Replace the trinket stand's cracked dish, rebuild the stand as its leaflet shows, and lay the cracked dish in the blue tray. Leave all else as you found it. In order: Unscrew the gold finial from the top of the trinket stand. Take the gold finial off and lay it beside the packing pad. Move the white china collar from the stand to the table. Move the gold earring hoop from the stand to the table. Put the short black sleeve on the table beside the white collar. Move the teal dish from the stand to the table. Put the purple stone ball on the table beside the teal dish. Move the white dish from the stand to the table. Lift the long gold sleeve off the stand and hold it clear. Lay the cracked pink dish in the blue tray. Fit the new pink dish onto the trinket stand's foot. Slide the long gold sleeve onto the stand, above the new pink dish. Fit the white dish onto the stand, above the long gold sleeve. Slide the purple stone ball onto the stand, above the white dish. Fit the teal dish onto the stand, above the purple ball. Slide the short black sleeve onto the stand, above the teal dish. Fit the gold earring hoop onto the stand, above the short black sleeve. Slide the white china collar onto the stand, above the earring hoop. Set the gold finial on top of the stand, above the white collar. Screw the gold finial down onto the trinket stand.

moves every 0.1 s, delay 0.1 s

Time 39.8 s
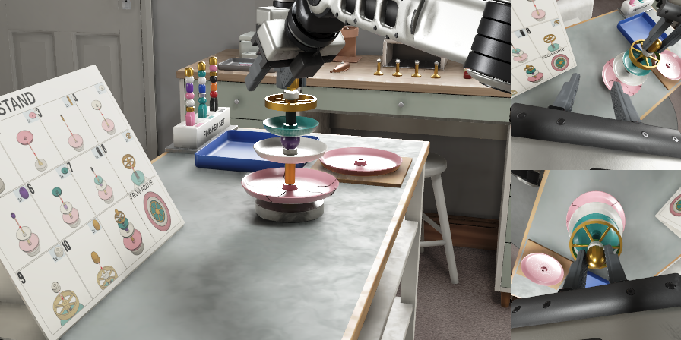C517 R514566579500600500418500442026e579522609 L503555534462564567587500549048e561528435

R500500501500445500500
R500500501500446500500
R500500501500452500500
R500499501501461500500e501498499
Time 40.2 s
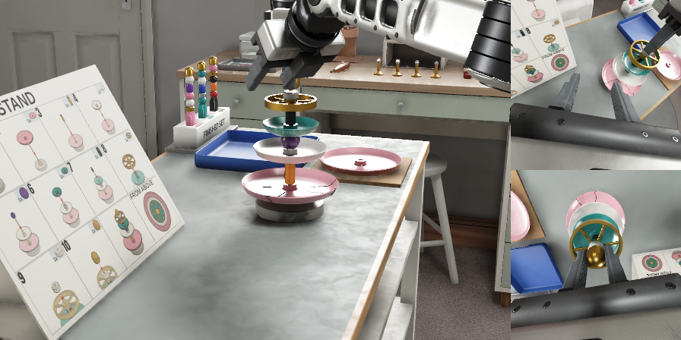C517 R514566579500600500485500401026e578524610 L503555534462564567587500549048e561528435

R500496500500477500500
R500493500500492500500
R500492500
R500493500
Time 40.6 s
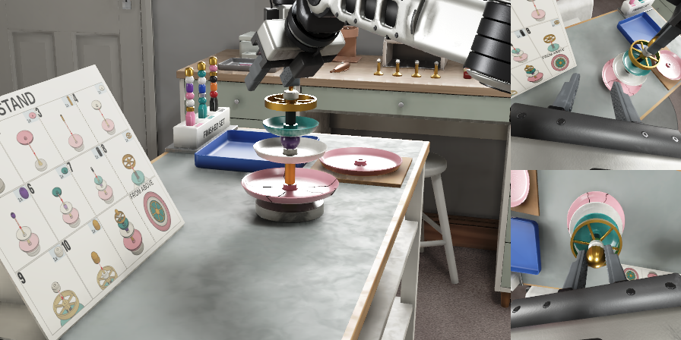C517 R514564579500600500513500401026e578523609 L503555534462564567587500549048e561528435

R500496500
hold
hold
R507496502500501500500
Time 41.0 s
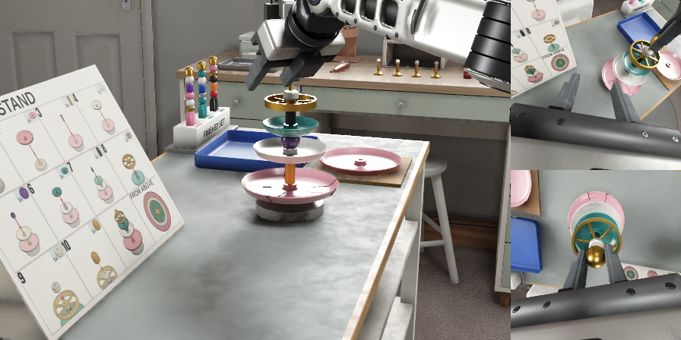C517 R514563579500600500513500401026e578523608 L503555534462564567587500549048e561528435

R516494505500502500500
R529504509500504501500
R539519512500506500500 L501500502
R543528515500507499500 L504502511
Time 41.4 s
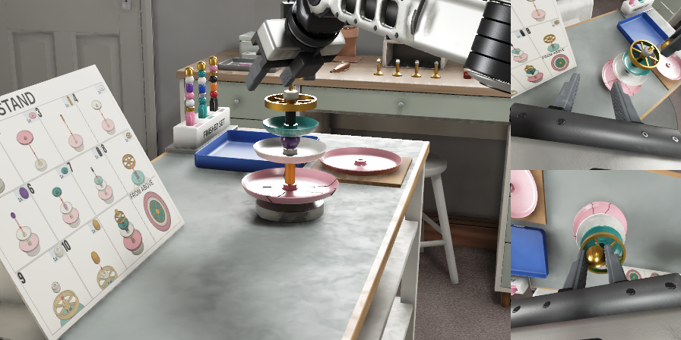C517 R521562581499600500510500400026e583522617 L503555534462564567587500549048e561528435

R541532517499507499500 L508503523
R535536519499507499500 L513505536
R529540521500506499500 L517506545
R522543522500505500500e522516524 L518507548e489487536
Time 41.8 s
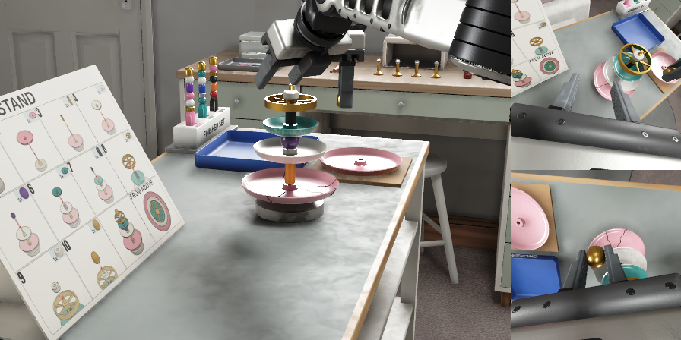C517 R539578590500600500498500400026e594528634 L508557546462564567587500549048e558526441

R517545523500505500500 L518507548e491487538
R514546523500505500500 L517506546
R512547522500504500500 L515505541
R510547519500504500500 L511504530
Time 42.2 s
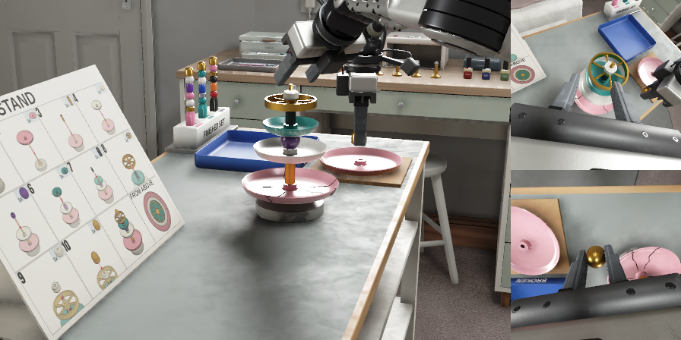C517 R547598600500600500491500400026e602536643 L515560566462564567587500549048e554521457

R508546514500503500500 L507503519
R504540508 L503502508
R502531503
R500519501 L500500500
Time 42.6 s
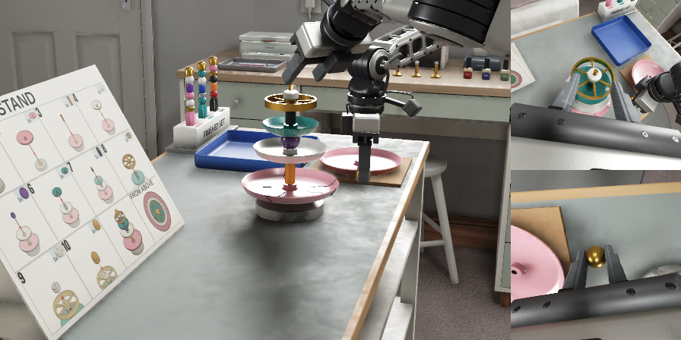C517 R550617605500600500487500401026e606544647 L518561573462564567587500549048e553520466

R500511500
R500505500
hold
hold
R500501500500500500524 L496506506
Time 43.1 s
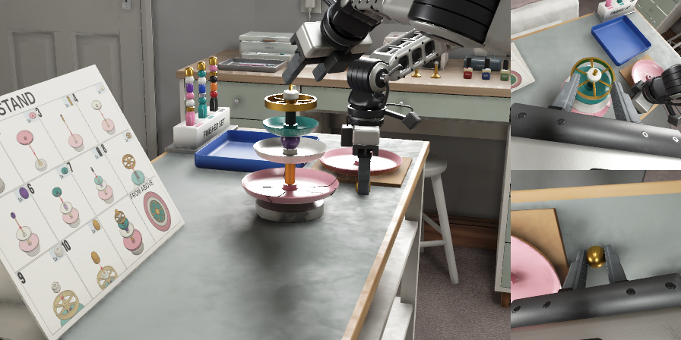C517 R550621605500600500487500401026e606547647 L518561573462564567587500549048e553520466

R500500500 L492512512
R500494500 L491516515
R500486500e502491501 L491515514
R500482500 L494510510
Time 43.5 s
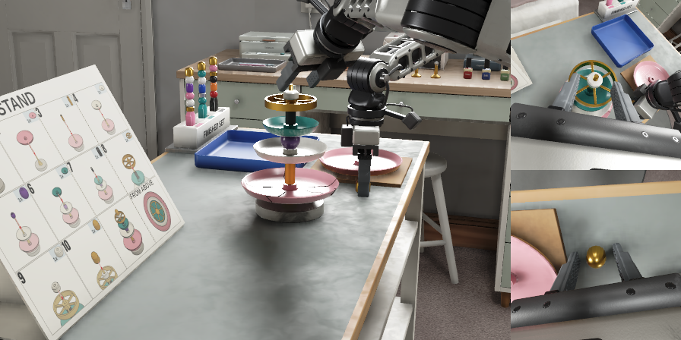C517 R550620605500600500488500401050e606546647 L515565577462564567587500549048e551523470

R500481500 L497506506500500500466
R500477500
R499473501500501500495 L500500501
R498471502500504501500 L500494500
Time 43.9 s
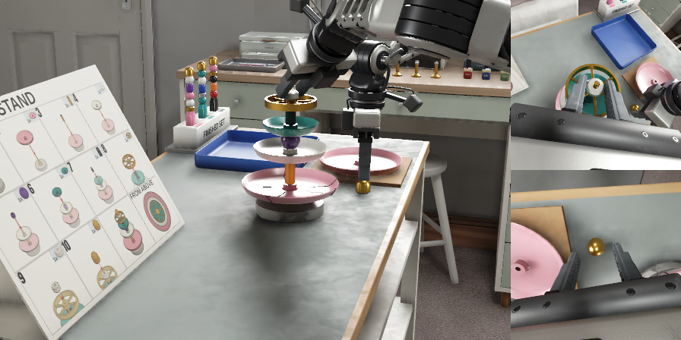C517 R550611605500600500487500401050e607542647 L513568580462564567587500549025e551525474

R498471502498510503500 L500487500
R497471503496521506500 L500479500
R495471505494532508500 L498476498500499500500
R493472506491538509500e520492508 L490477489500496500500
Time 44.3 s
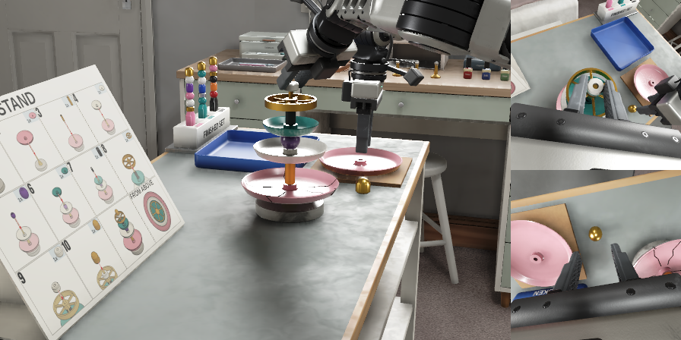C517 R549599606495600498471496404045e611539649 L513563580462564567587500549025e551523474

R492472507489540510500 L481485479500493500500
R492472508487540509500 L476504473500491500500e502497485
R491472509485540508500 L474524472500491500500
R490473510483540508500 L476536474500492500500
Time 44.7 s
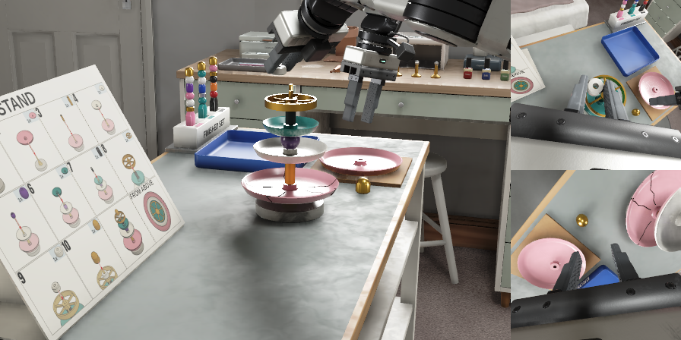C517 R546588608479597491430479432045e619536652 L508557574457564564583500555025e552521469

R490474511481539507500 L479542477500494500500
R490474512479538506500 L482544479500495500500
R490474513478537506500 L483544480500495500500
R490475512476536505500 L483544481500495500500
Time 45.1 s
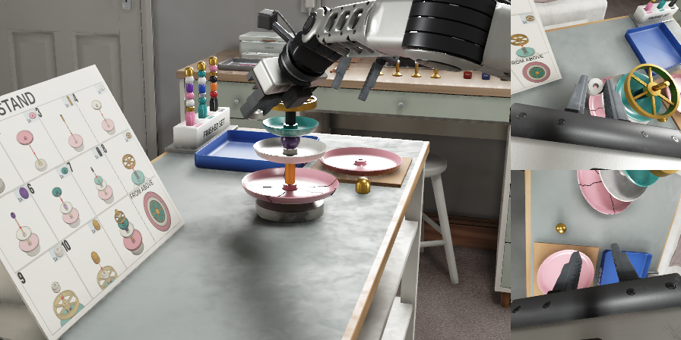C517 R541575614459590483409458498045e628537655 L497575562450564558576500565025e550528464

R491475512474535504500 L482544481500496500500e497522494
R491476512472533503500 L482545480500496500500e497523496
R491477511471532503500 L483544481500495501500e498525496
R493482508470530502500 L486545484500496500500
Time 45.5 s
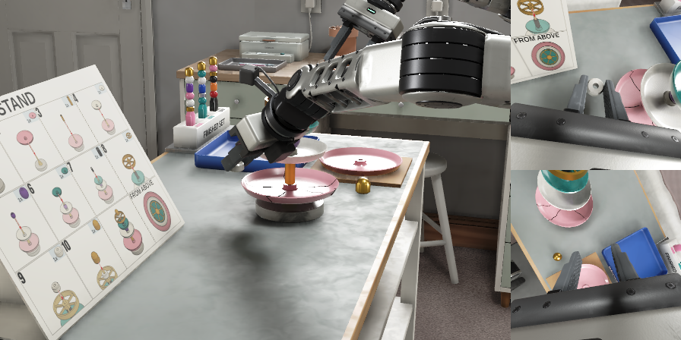C517 R537564619443578476427464558045e634539656 L489594554447564555572500570025e549538462

R494486506471527502500 L489544488500497500500
R495489505477520501500 L494538493
R497491504485513500500 L498530497
R499495502493506500500 L499519499
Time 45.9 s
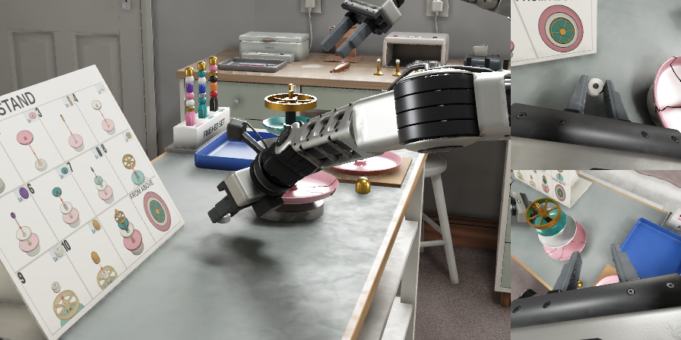C517 R534557622430566472458494590045e639541657 L485613549444564553569500573025e548550462

L500511500
R500500500
R500500500500500500500
hold
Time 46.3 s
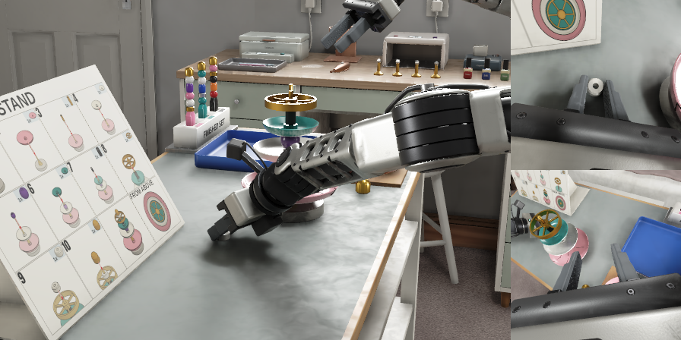C517 R534556623429564471463500593045e640541657 L485619548444564553569500573025e549555462

hold
L500500500500500500519
hold
hold
hold
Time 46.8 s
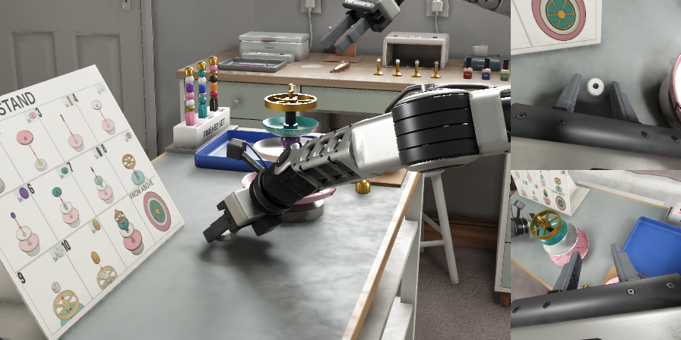C517 R534556623429564471463500593045e640541657 L485619548444564553569500573044e549555462

L503496497
L509488492e501490488
R500500500 L515475491500501500540e503482480
L520464494500502500540e503476479
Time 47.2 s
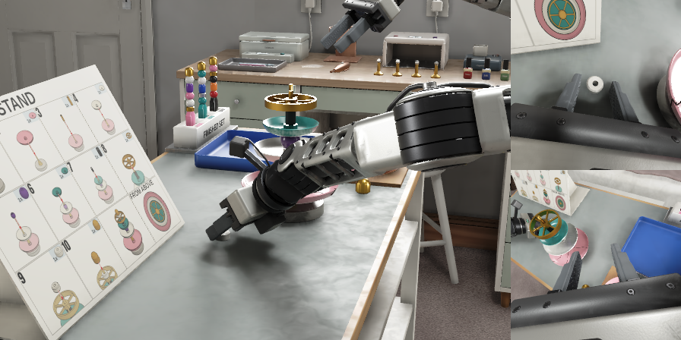C517 R534556623429564471463500593045e640541657 L486618548444564553569500573044e549553460

L523457500500503500540e504472484
L524454507500504500526e504469490
L524454511500505500500e504468496
L523455512500505499500e505470497
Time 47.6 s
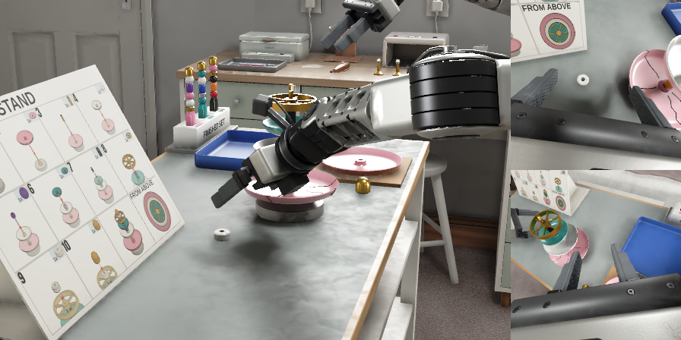C517 R534556623429564471463500593045e640541657 L496599547446564555572500570110e551542452

L523455513500505499500e505472500
L523455514500505500500
L523457520500506500500
L523462527500507500500
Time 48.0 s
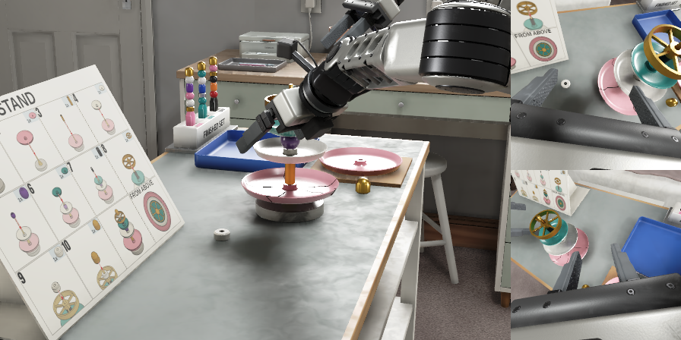C517 R534555623429564471463500593045e640541657 L506579552450564559576500564110e553529452

L521470533500508500500
L518478537500509500500e498488527
L514487534500509500500e498492525
L509493525500507500500
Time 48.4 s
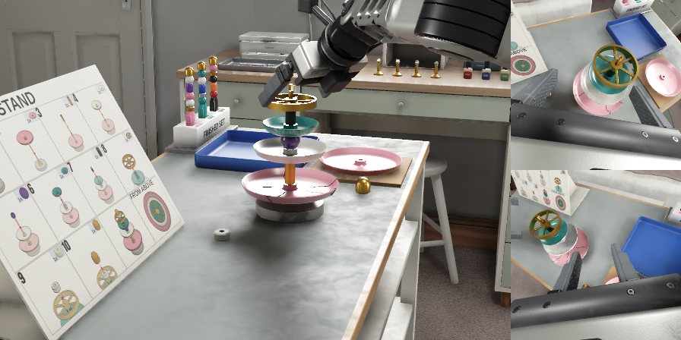C517 R534556623429564471463500593045e640541657 L515566566458564564584500555110e553522460

L504498514
L501499506
L500500501
hold
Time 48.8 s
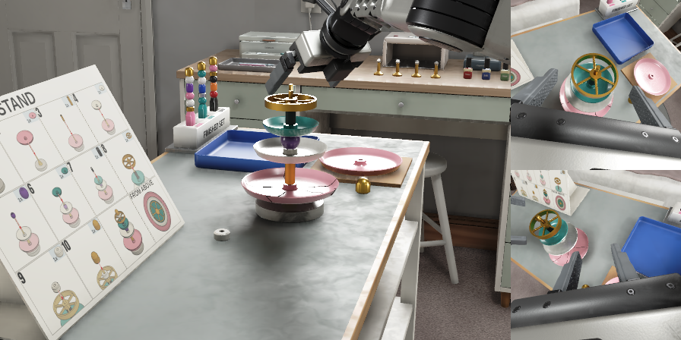C517 R534556623429564471463500593045e640541657 L518564573462564566587500550110e552521466

hold
hold
L497506506
L493512513
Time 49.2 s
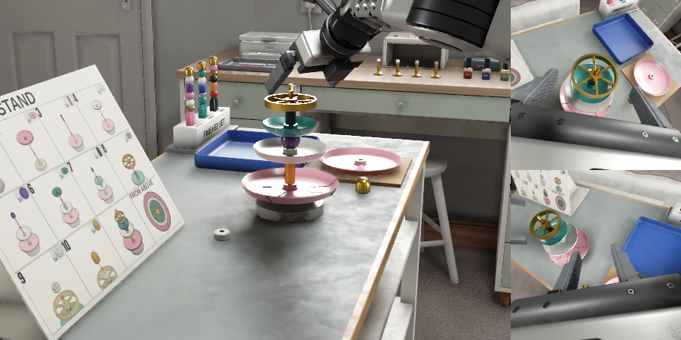C517 R534556623429564471463500593045e640541657 L517564573462564566587500550110e552521466

L491516516
L491515514
L494511510
L497506507
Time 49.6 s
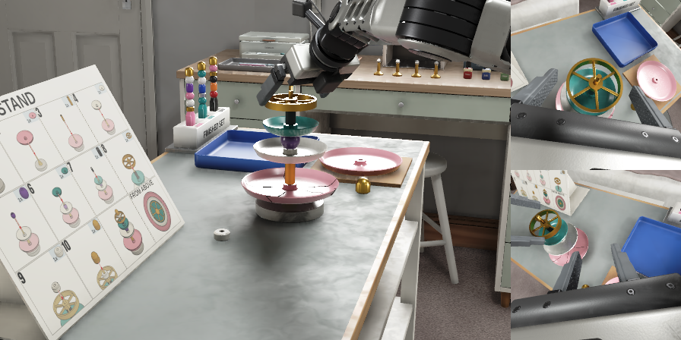C517 R534556623429564471463500593045e640541657 L514570579462564566587500550110e551525472

L498502503
hold
hold
L500500500500501500466
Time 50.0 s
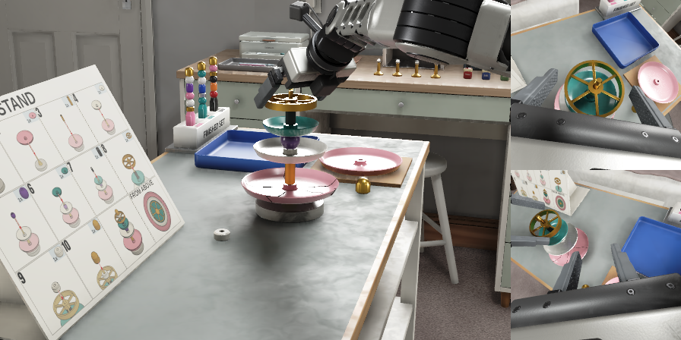C517 R534556623429564471463500593045e640541657 L513571580462564566587500550110e550527474

hold
hold
hold
L501498500
L501491500
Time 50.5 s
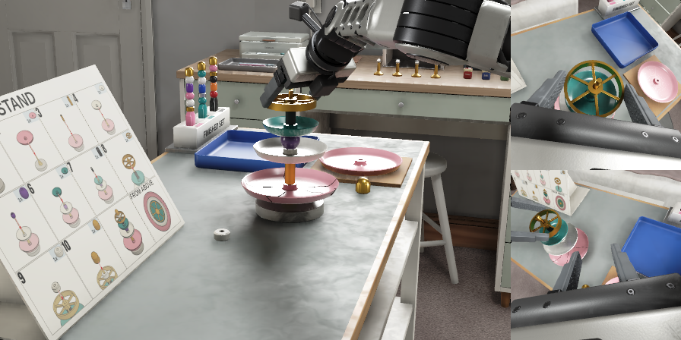C517 R534556623429564471463500593045e640541657 L513571580462564567587500549087e550527474

L500481500
L500473500
L501469497
L505472486
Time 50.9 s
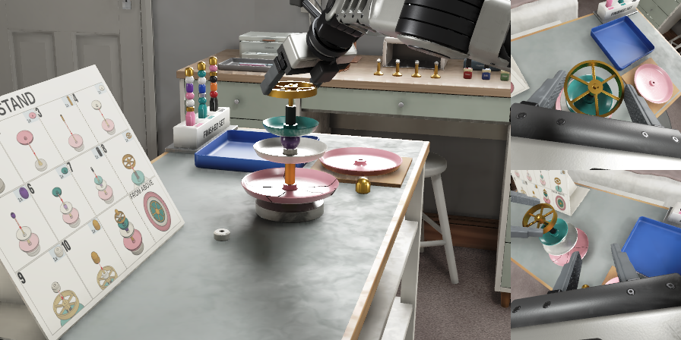C517 R534556623429564471463500593045e640541657 L513564580462564567587500549087e551524474

L511480474e507486473
L514499465
L515517462
L513532466
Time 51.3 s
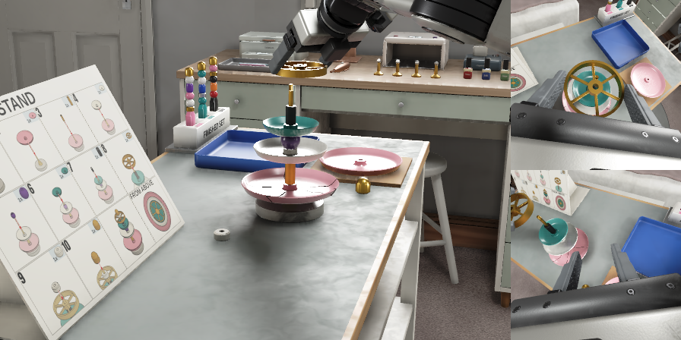C517 R534556623429564471463500593045e640541657 L517557571462564567587500549087e554519463

L512540473
L510546478
L508547480e499522483
L507547481e499525485
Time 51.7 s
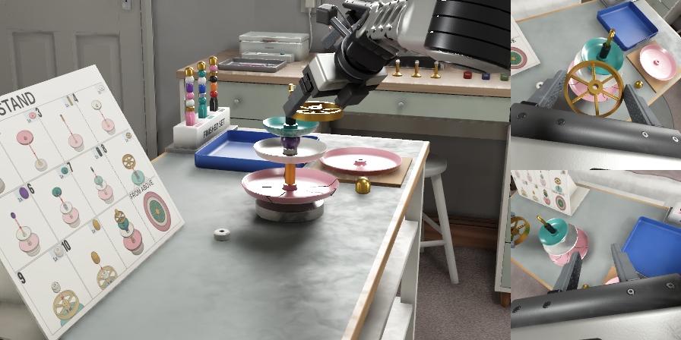C517 R534556623429564471463500593045e640541657 L522573558462564567587500549087e554526451

L507547482e499530486
L507548482e501531484
Re502498500 L507548482
L506548485
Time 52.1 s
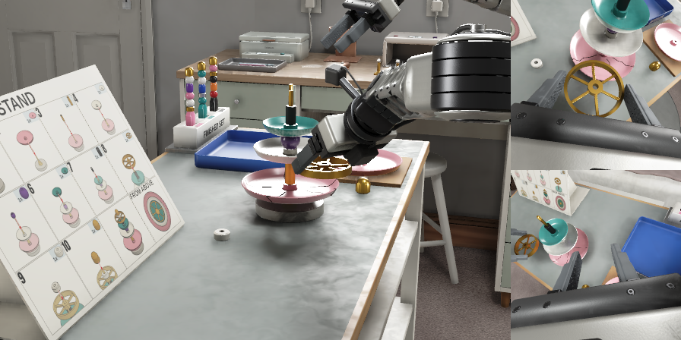C517 R534556623429564471463500593045e640541657 L525594550462564567587500549087e554539444

L505545489
L502539493
L501530497
L501520500
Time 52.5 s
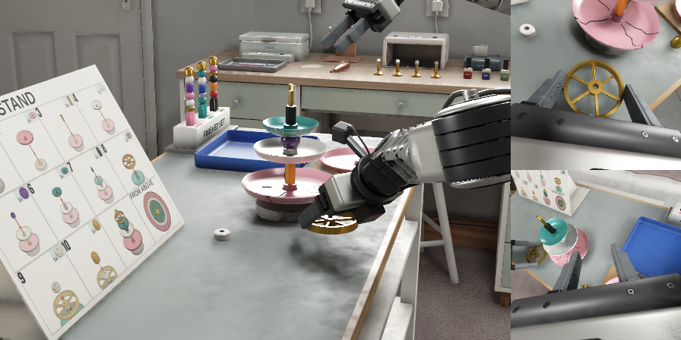C517 R534556623429564471463500593045e640540657 L528613545462564567587500549087e555553440

L500511501e499505504
L500504500e499500502
hold
hold
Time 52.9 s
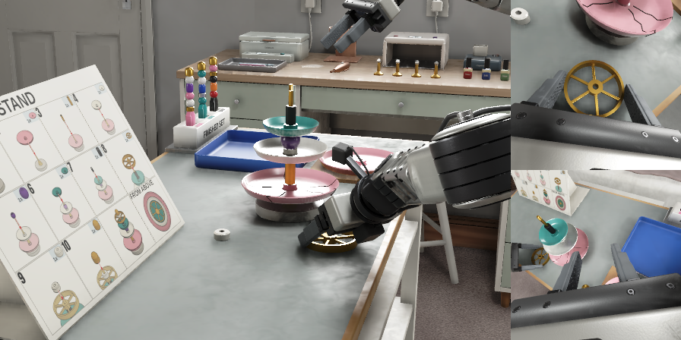C517 R534556623429564471463500593045e640540657 L528619545462564567587500549087e556557441

hold
L500501500500500500519
hold
hold
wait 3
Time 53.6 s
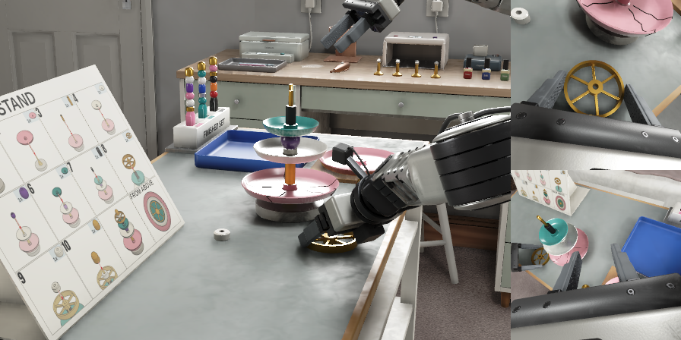C517 R534556623429564471463500593045e640540657 L528619545462564567587500549087e556558441

hold
hold
L500498499
L503491493
L506482489500500500460
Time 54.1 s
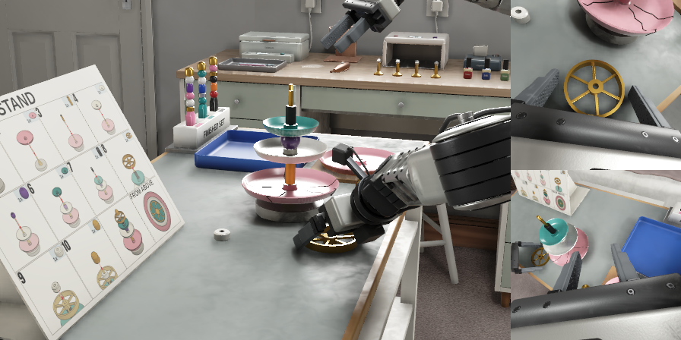C517 R534556623429564471463500593045e640540657 L528619545462564567587500549106e556557441

L504469497500500500460
L499460509500500500460e495470505
Re500500500 L493458521500500500470e490466518
L489459529
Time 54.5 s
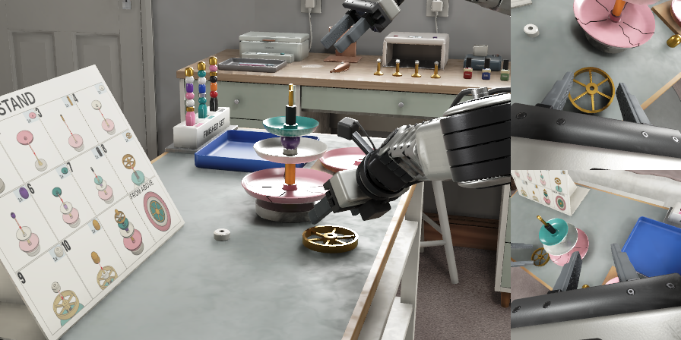C517 R534556622429564471463500593045e640540657 L529607544462564567587500549062e556549439

L487460532
L488461532
L488460532e495471530
L487460531e498470530
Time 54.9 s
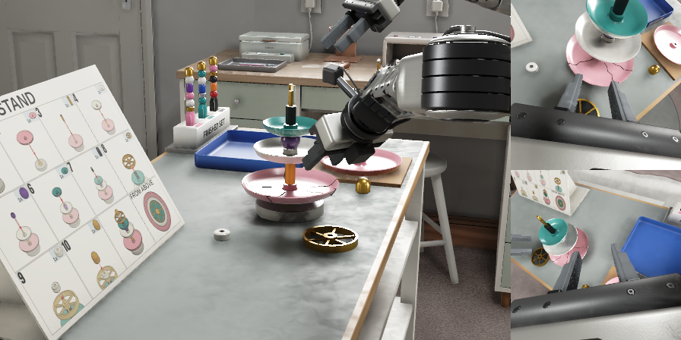C517 R534556623429564471463500593045e640540657 L524589557462564567587500549040e552536450

L488463529
L490467526
L492475520
L495485513
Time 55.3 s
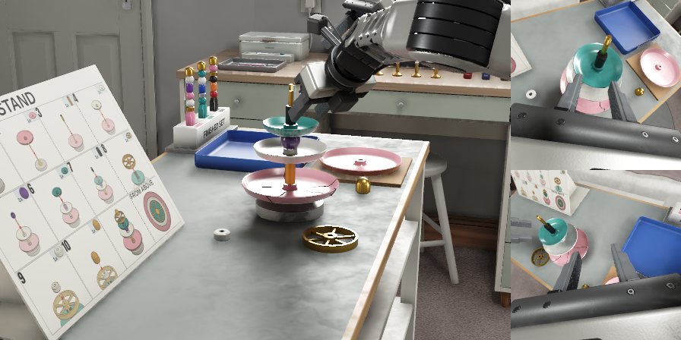C517 R534556623429564471463500593045e640541657 L519573569462564567587500549040e551526462

L497493506
hold
hold
hold
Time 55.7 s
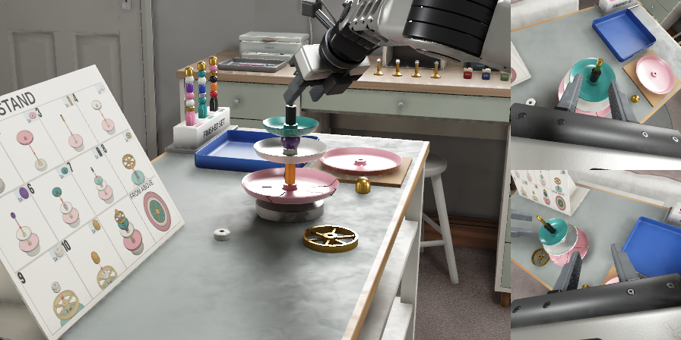C517 R534556623429564471463500593045e640541657 L518569573462564567587500549040e551524466

hold
L496506506
L493512512
L492516516
L492515515
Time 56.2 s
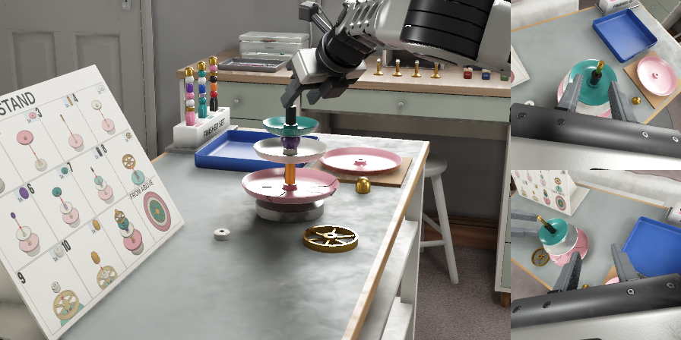C517 R534556622429564471463500593045e640541657 L516571574462564567587500549040e551526468

L494510511
L496506506
hold
hold
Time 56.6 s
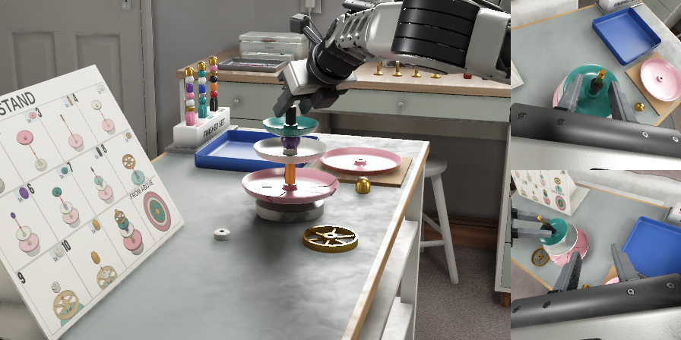C517 R534556623429564471463500593045e640541657 L513576580462564567587500549040e549529474

L500500500500500500468
hold
hold
hold
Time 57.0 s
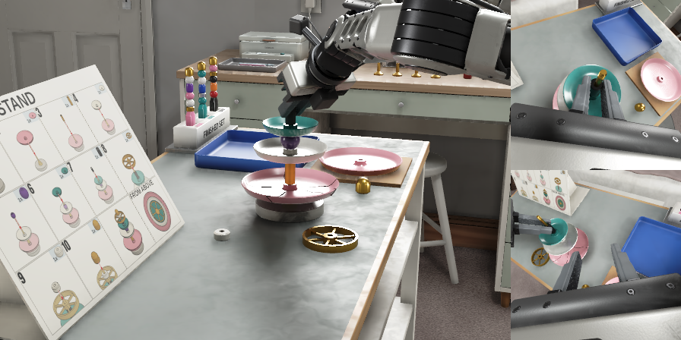C517 R534556623429564471463500593045e640541657 L513577580462564567587500549017e549530474

L500499500
L500492500
L500482500
L500470500
L500463500e505482500
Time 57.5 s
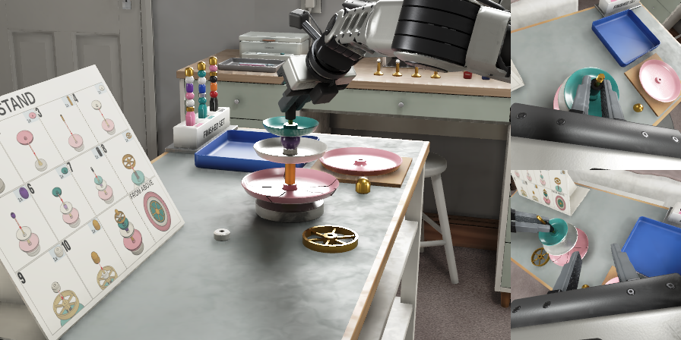C517 R534556623429564471463500593045e640541657 L513574580462564567587500549017e550528474

L500464500e505483501
L499468498500499500500e505486499
L494477485500496500500e504489489
L489488472500494500500e504492479
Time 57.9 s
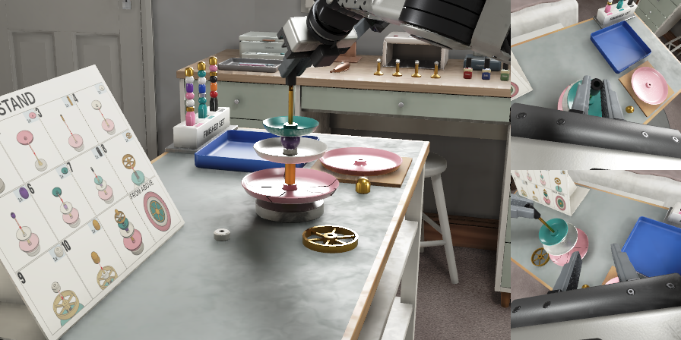C517 R534556623429564471463500593045e640541657 L513560580462564567587500549017e552521473

L487512466500494500500
L487534468500494500500
L488546472500495500500
L490549475500496500500
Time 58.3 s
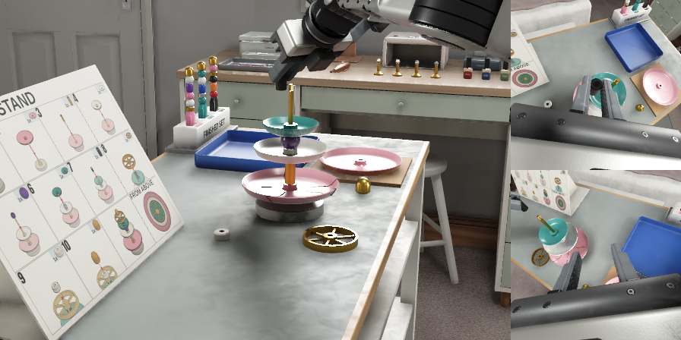C517 R534556623429564471463500593045e640541657 L508562567456564563582500557017e553522463

L491550477500496500500
L491550478500497500500
L491549478500497500500e498525487
L491549477500496500500e499526488
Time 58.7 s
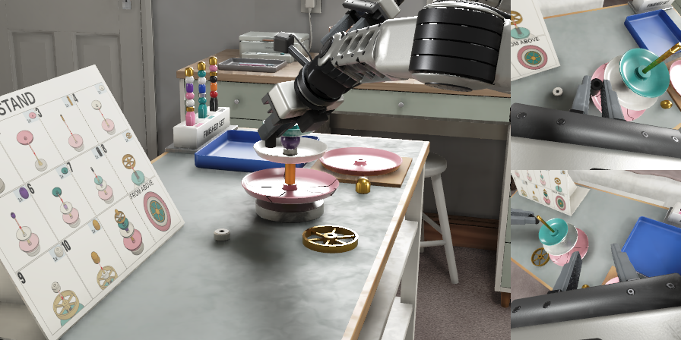C517 R534556623429564471463500593045e640541657 L504583557453564561579500562017e551532456

L492550480500497500500e499530491
L493550484500498500500e499534494
L496544489e500531498
L499535495500499500500e500523501
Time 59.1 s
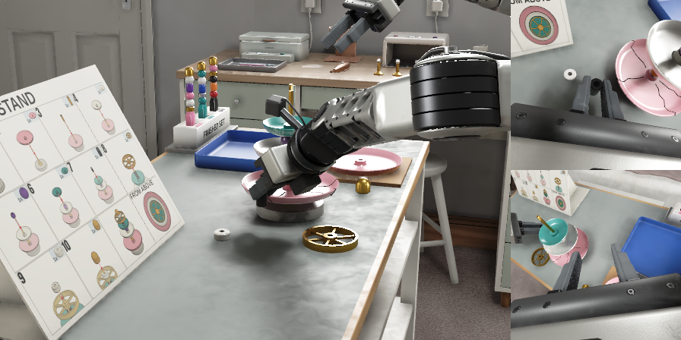C517 R534556623429564471463500593045e640540657 L500605548450564558576500565017e550545452

L499523499e500517503
L500512500
L500505499
hold
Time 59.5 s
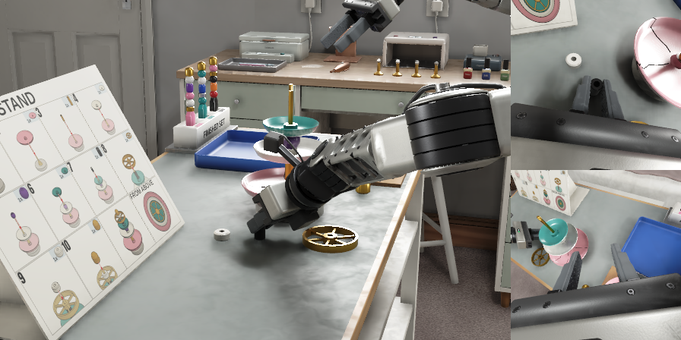C517 R534555623429564471463500593045e640540657 L500616547450564558575500566017e551553452

hold
L500501500499500500519
hold
hold
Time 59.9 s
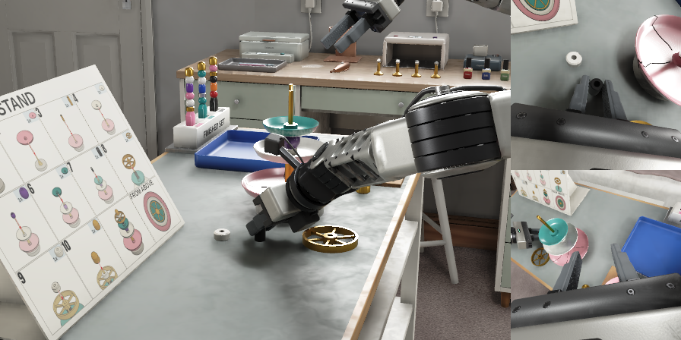C517 R534556623429564471463500593045e640540657 L500616547450564558575500566035e551553452

hold
L502495498
L507488493
L511477492501500500510
